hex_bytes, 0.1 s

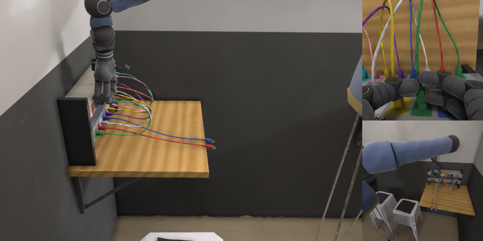R -271 498 1099, -5 99 16, -16 15 -98, 2, tips 0 -17 159, 15 3 160, -15 13 161. Base. Camera 1557, 0 47 88, 100 -1 0

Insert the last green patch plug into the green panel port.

7E48018038067F27A1FFF8008347DA8007D77DE8007D07DF800800800
